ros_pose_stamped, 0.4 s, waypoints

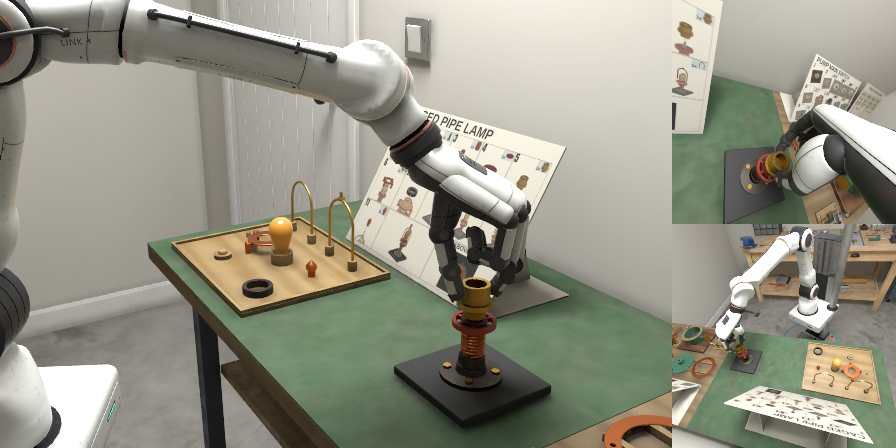R 700 -2 152, 0 0 -100, 98 -18 0, 14, tips 10 42 177, 31 91 178, 9 63 99, -14 59 89, -30 58 80. Camera 477 -853 554, 5 94 -35, 100 -6 -1
pose: {position: {x: 0.7000, y: -0.0017, z: 0.1521}, orientation: {x: -0.767, y: -0.641, z: -0.002, w: 0.001}}
gripper: {position: 0.0137}
thumb: {thumb_x: 0.0102, thumb_y: 0.0424, thumb_z: 0.1772}
index: {index_x: 0.0307, index_y: 0.0914, index_z: 0.1782}
middle: {middle_x: 0.0092, middle_y: 0.0635, middle_z: 0.0985}
ring: {ring_x: -0.0141, ring_y: 0.0589, ring_z: 0.0885}
little: {little_x: -0.0305, little_y: 0.0575, little_z: 0.0800}

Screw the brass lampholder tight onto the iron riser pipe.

pose: {position: {x: 0.6996, y: -0.0015, z: 0.1520}, orientation: {x: -0.768, y: -0.641, z: -0.001, w: 0.002}}
gripper: {position: 0.0154}
thumb: {thumb_x: 0.0210, thumb_y: 0.0391, thumb_z: 0.1773}
index: {index_x: 0.0215, index_y: 0.0953, index_z: 0.1780}
middle: {middle_x: 0.0092, middle_y: 0.0635, middle_z: 0.0980}
ring: {ring_x: -0.0142, ring_y: 0.0589, ring_z: 0.0882}
little: {little_x: -0.0303, little_y: 0.0576, little_z: 0.0795}
